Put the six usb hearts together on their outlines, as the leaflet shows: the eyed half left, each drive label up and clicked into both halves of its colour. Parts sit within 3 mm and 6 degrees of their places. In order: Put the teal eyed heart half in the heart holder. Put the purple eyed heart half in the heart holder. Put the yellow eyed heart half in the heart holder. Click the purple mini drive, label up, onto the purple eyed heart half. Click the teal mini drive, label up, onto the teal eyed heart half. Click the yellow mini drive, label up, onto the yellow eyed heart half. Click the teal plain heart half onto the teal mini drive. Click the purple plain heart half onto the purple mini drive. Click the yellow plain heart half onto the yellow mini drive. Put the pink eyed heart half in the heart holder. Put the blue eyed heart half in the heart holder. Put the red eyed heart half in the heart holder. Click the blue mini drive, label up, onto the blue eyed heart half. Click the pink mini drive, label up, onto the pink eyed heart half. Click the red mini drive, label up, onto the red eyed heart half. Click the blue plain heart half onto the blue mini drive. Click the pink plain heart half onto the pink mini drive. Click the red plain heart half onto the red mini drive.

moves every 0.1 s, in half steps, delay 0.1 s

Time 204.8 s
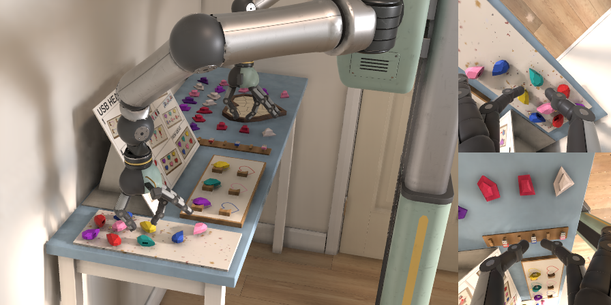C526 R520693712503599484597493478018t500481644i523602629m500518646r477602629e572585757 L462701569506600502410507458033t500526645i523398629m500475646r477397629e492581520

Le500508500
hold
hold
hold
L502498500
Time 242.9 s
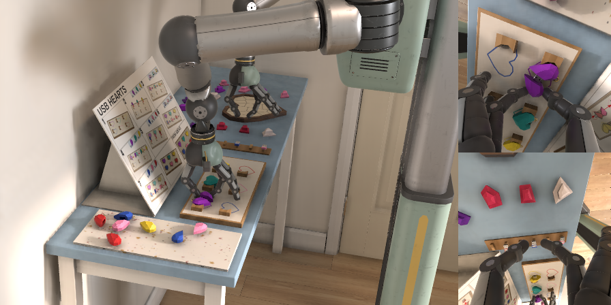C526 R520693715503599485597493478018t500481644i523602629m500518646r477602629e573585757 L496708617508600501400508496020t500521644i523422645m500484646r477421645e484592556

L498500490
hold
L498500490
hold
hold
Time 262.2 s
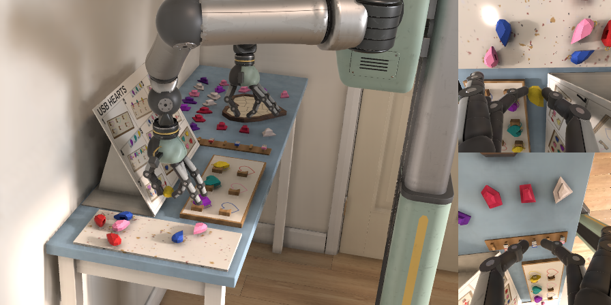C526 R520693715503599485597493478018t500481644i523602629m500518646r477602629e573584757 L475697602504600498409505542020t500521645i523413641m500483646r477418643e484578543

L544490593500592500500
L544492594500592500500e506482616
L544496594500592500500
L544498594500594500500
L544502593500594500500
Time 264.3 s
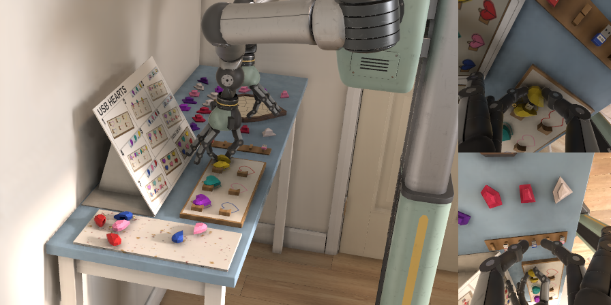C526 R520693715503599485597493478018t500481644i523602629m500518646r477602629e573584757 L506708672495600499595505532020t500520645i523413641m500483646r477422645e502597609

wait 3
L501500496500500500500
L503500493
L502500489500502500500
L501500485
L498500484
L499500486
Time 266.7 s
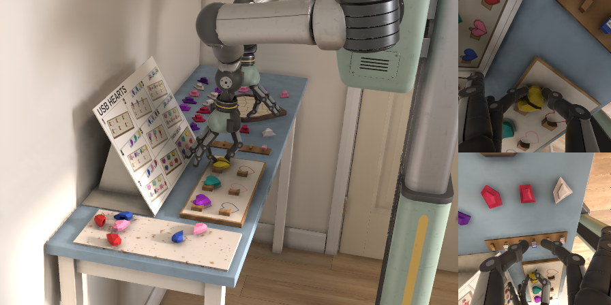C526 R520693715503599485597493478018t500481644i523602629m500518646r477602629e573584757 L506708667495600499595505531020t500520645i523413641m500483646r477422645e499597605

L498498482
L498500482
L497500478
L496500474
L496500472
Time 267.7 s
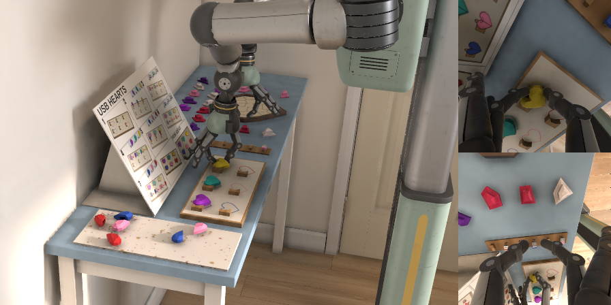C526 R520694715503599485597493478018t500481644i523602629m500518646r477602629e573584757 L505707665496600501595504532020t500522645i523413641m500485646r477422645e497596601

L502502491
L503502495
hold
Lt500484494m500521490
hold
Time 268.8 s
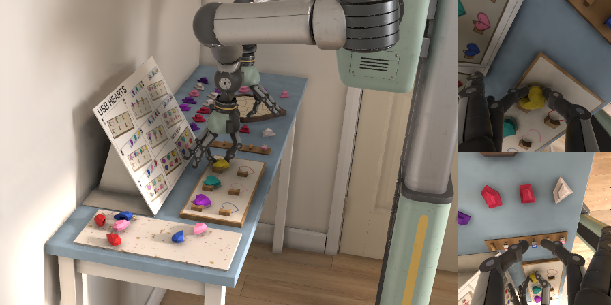C526 R520694715503599485597493478018t500481644i523602629m500518646r477602629e573584757 L505708666495600499595505531020t500522645i523413641m500484646r477422645e498596604

L502498498m500499500
L502498498t500501500
Lt500501500
Lm500499500
Lt500501500
Lt500501500
L502498498
L502490498
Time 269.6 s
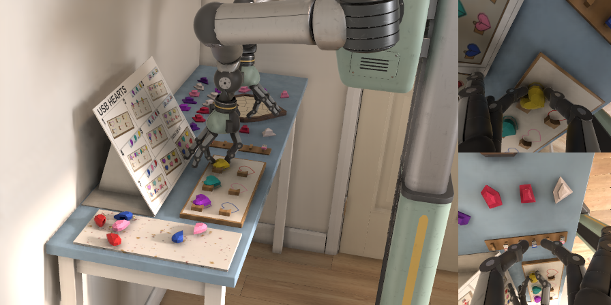C526 R520693715503599485597493478018t500481644i523602629m500518646r477602629e573584757 L505708666495600499595505531025t500524645i523413641m500481647r477422645e498596604

L501482496t500502500
L497474488500496500500t500504500i500496498m500494500r500494497
L491468478500488500500t500503500i500492494r500487493
L484468457500472500500t500501500i500489492r500486492
L474472432500458500500r500483490
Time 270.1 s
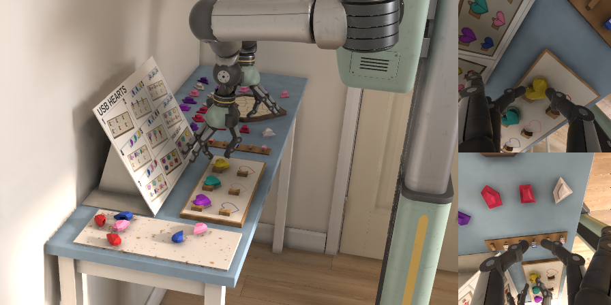C526 R520693715503599485597493478018t500481644i523602629m500518646r477602629e573584757 L503702662495600498592505538033t500527645i523409639m500477647r477415641e496593601

L463480412502448502500r500486491
L457490395500438502500m500499500r500490493
L456494389500432500500i500496496r500495496
L456494389500432498500i500496496
L454494391500432500500
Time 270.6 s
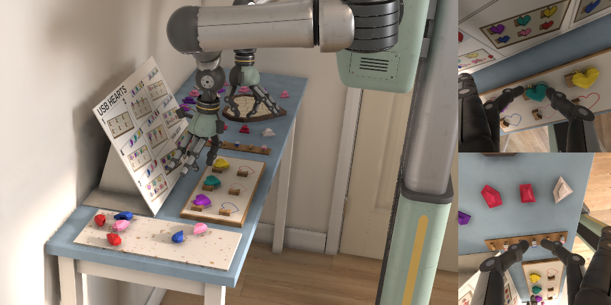C526 R520693714503599485597493478018t500481644i523602629m500518646r477602629e573584757 L492698636496600496558505581034t500527645i523401633m500475647r477398630e486592577

L456494391500432500500
L456494389500432500500
L454494389500434500500
L454494388500432500500
L456494389500432500500
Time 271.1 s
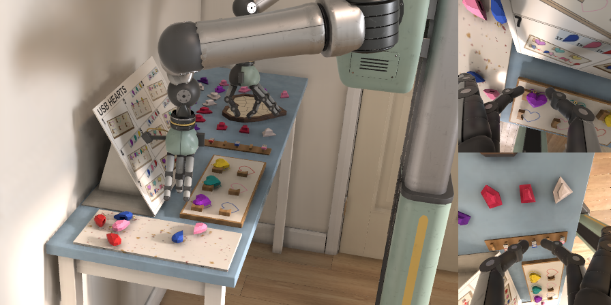C526 R520693715503599485597493478018t500481644i523602629m500518646r477602629e573584757 L479697606500600495497505600034t500527645i523402633m500475647r477398630e485592547

L456494391500432500500
L455496395500432500500
L449498411500434500500
L439502430500434500500
L430508465500436500500
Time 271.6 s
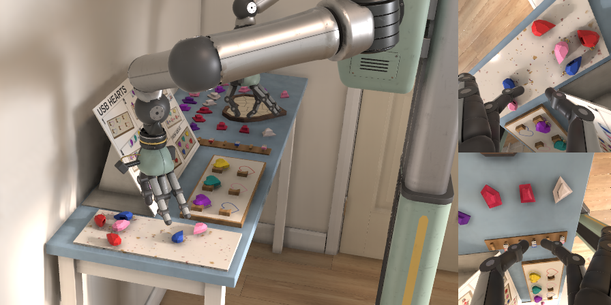C526 R520693714503599485597493478018t500481644i523602629m500518646r477602629e573584757 L466696579503600496437505577034t500527645i523402633m500475647r477398630e491591523

L424514491500438500500
L435518511500452500500
L447520518500464502500
L469516515498478502500
L487510507498490502500
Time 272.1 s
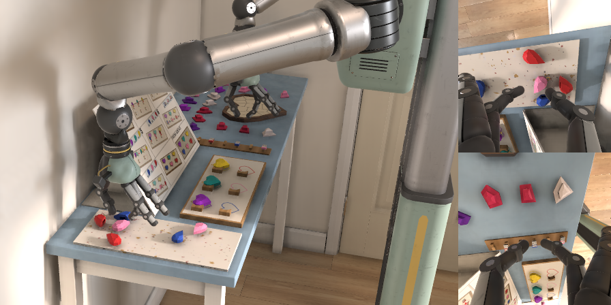C526 R520694715504599485597493478018t500481644i523602629m500518646r477602629e573584757 L448701579505600498409505540034t500527645i523402633m500475647r477398630e489596530

L496504501
hold
L502498498500500500500
hold
hold
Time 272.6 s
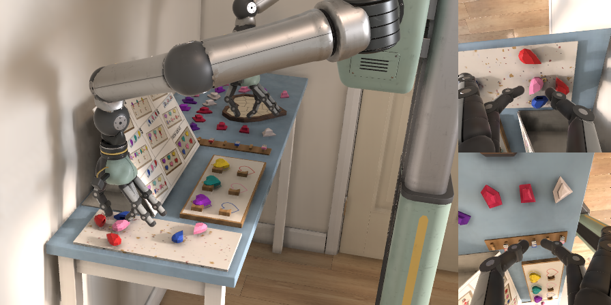C526 R520693714503599485597493478018t500481644i523602629m500518646r477602629e573584757 L447702580505600498408505538034t500527645i523402633m500475647r477398630e489597533

hold
hold
L502506500
L501516504
L501526504
L500532502t500497500m500502500
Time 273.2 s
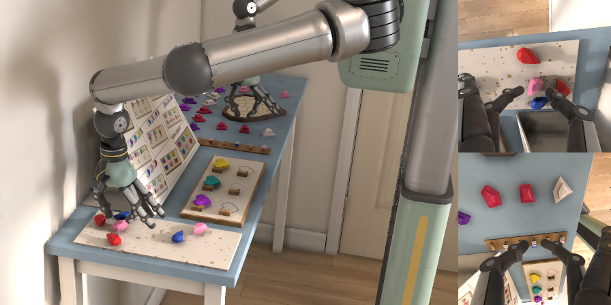C526 R520693714503599485597493478018t500481644i523602629m500518646r477602629e573584757 L447705580505600498408505538034t500527645i523402633m500475647r477398630e489598534

L502526502t500494500m500506500
L502514500
Lt500494500m500506500
Lt500494500m500506500
Lt500498499m500502499
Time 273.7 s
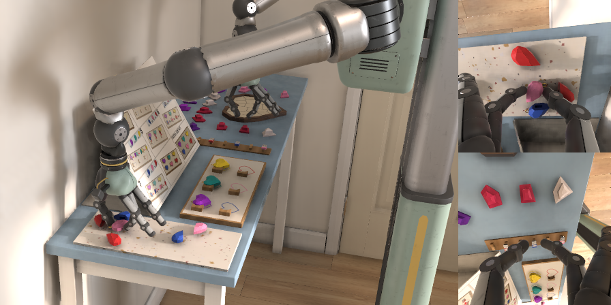C526 R520693715503599485597493478018t500481644i523602629m500518646r477602629e573584757 L446710581505600498408505538024t500522645i523402633m500480647r477398630e489601537

Lt500495498i500497497m500509497r500501501
Lt500491496i500501500m500515494r500504503
Lt500489496i500503503m500518493r500507506
Li500505504r500507505
Lt500489496i500504503r500506505
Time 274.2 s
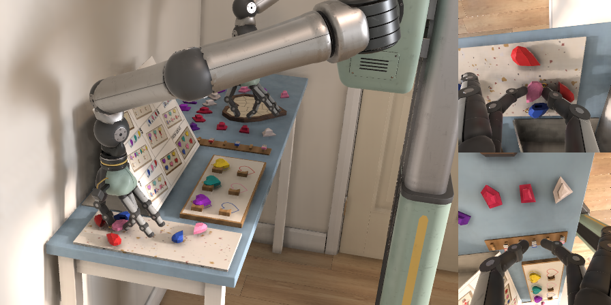C526 R520693715503599485597493478018t500481644i523602629m500518646r477602629e573584757 L446710581505600498408505538021t500520645i523406636m500481646r477402633e489601537

Li500504503r500506505
Lr500507504
hold
L502492500i500502501r500504503
L503482497r500507504
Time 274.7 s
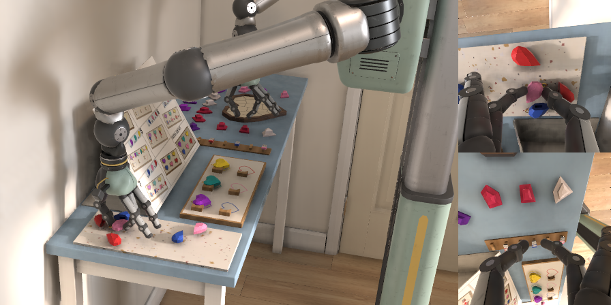C526 R520693715503599485597493478018t500481644i523602629m500518646r477602629e573584757 L447710581505600498408505538021t500520645i523410639m500481646r477412640e489601537

L505470497500502500500
L513462493i500503502r500502501
L530456487500506500500i500504502r500502501
L551458480502510500500e509468451
L570466482500514500500e516474445
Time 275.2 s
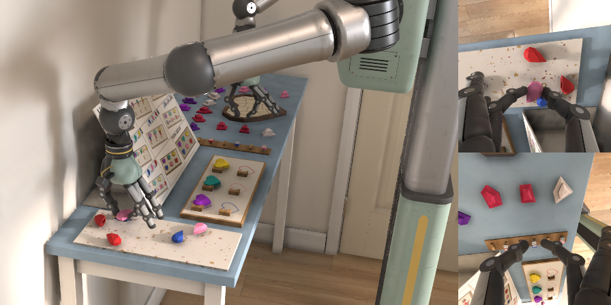C526 R520694715503599485597493478018t500481644i523602629m500518646r477602629e573584757 L451701579504600498409505541021t500520645i523414642m500482646r477417643e489597531

L584478489500516500500i500503501
L589488512500518498500i500504502r500501500
L591494537500518498500
L587500564500520500500i500504502r500501500e485500534
L582504580500520500500r500503501e475494559
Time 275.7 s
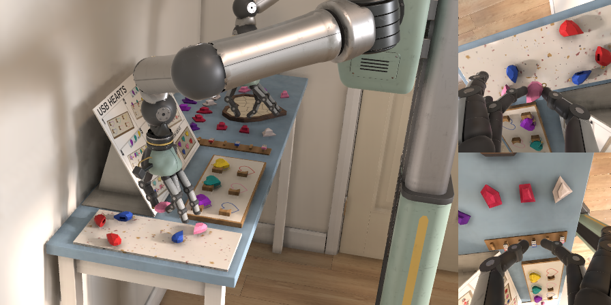C526 R520693714503599485597493478018t500481644i523602629m500518646r477602629e573584757 L474696583504600497417505555021t500520645i523419644m500482646r477419644e493594521

L579504586500520500500e474504574
L581504586500518498500e474500582
L583504585500518498500e476502594
L581504584500520500500e482502599
L581504584500520500500e487498606
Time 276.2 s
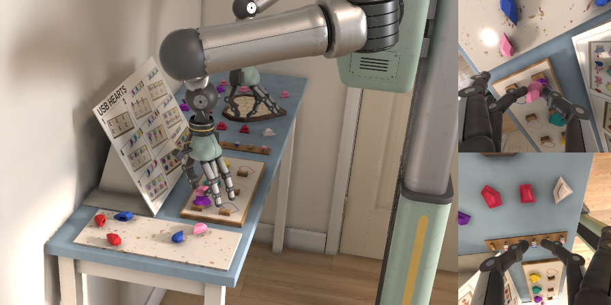C526 R520694715503599485597493478018t500481644i523602629m500518646r477602629e573584757 L496698607504600496428505570021t500520645i523421645m500482646r477422645e486593541

L579504584502520500500e495498612
L572510574502518500500e504510598
L564514563500514500500e511524584
L548516547500510500500
L532518532502508500500
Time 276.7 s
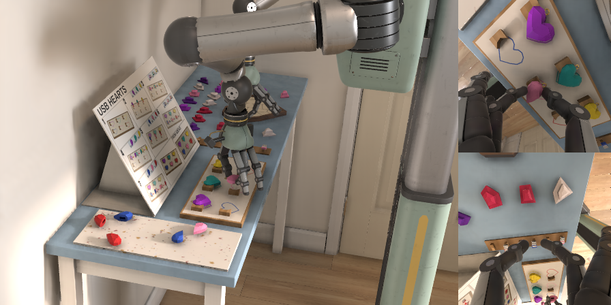C526 R520694715503599485597493478018t500481644i523602629m500518646r477602629e573584757 L515701627503600496441505580021t500520645i523421645m500482646r477422645e485596569

L515518513
L505512503
L502506498500500500500
hold
hold
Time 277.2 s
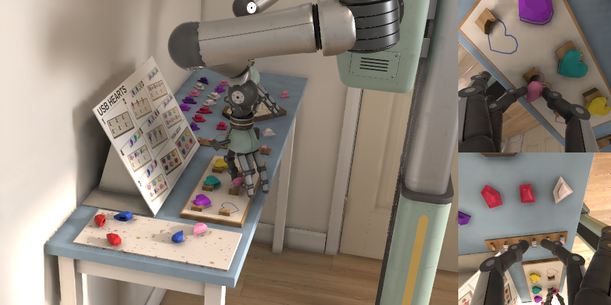C526 R520693715503599485597493478018t500481644i523602629m500518646r477602629e573584757 L518704630503600496443505582021t500520645i523421645m500482646r477422645e487599574

hold
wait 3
L502508498
L500516498
L500516498
L500510498t500492497i500501500m500513495
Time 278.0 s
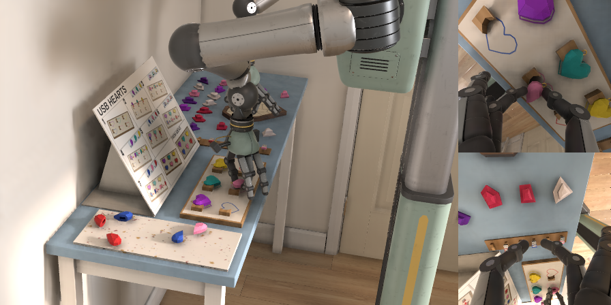C526 R520693715503599485597493478018t500481644i523602629m500518646r477602629e573584757 L518706630503600496443505582021t500520645i523421645m500482646r477422645e488601574

L500504498t500497499m500504499
Lt500501500i500499500m500499500
L502500498i500499500
Lt500501500
Lt500501500m500499500
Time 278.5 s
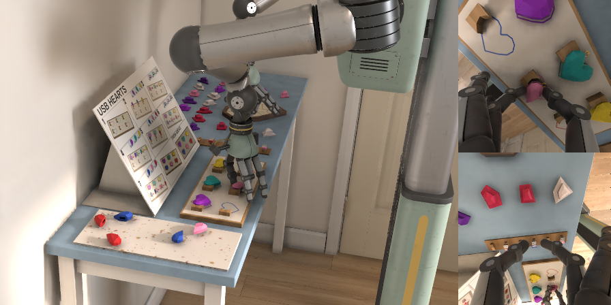C526 R520693715503599485597493478018t500481644i523602629m500518646r477602629e573584757 L518708631503600496443505582024t500521645i523421645m500480647r477422645e488601574

Lt500503500m500497500
Lt500505500m500496500
Lt500505500
Lt500505500
L502498498
hold
Lt500501500i500496498r500496498
L502498500500506500500t500499500i500487493r500487493
L504500501500512500500i500483489r500486492
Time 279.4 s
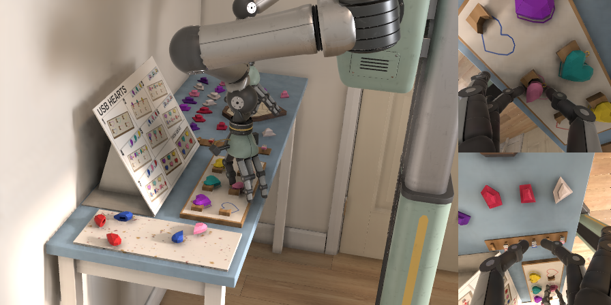C526 R520693715503599485597493478018t500481644i523602629m500518646r477602629e573584757 L518708630503600496443505582035t500528645i523421645m500475647r477422645e488601574

L510500500500518500500i500484489r500486492
L516498498500524500500t500499500i500488491r500488492
L519498496500526500500t500499500r500491493
L517500492500524500500r500494495
L510500490500516500500i500499499
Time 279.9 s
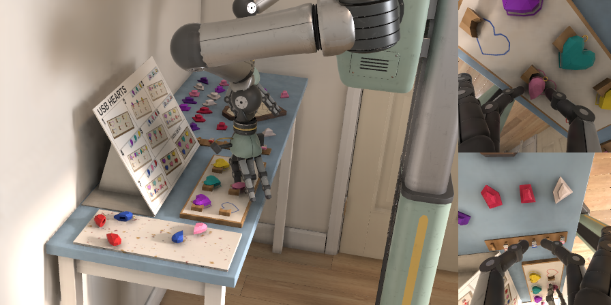C526 R520693715503599485597493478018t500481644i523602629m500518646r477602629e573584757 L521708631502600495459505591033t500527645i523400631m500475647r477402633e488601577

L506498488500510500500i500499499r500497498
L497498488500506500500
L492500492i500498498
L492500492r500499499
L494498493i500497497
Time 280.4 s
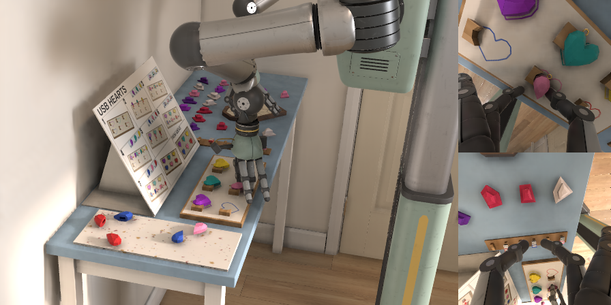C526 R520693715503599485597493478018t500481644i523602629m500518646r477602629e573584757 L521708628502600495468505595033t500526645i523400631m500475647r477399631e488600576

hold
hold
L503498503
L506498507
hold
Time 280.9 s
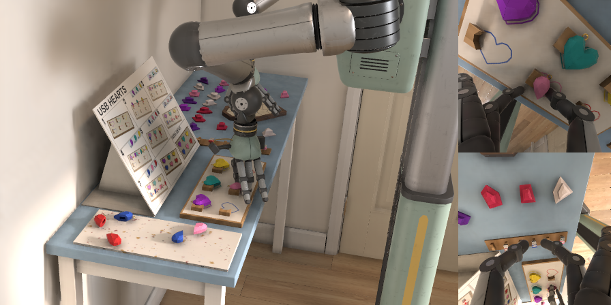C526 R520693715503599485597493478018t500481644i523602629m500518646r477602629e573584757 L520708628502600495468505594033t500526645i523400631m500475647r477399631e488600575

hold
hold
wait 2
L502492498
L500482498t500499500i500498498m500502500
L492474492502496500500t500495500m500505500
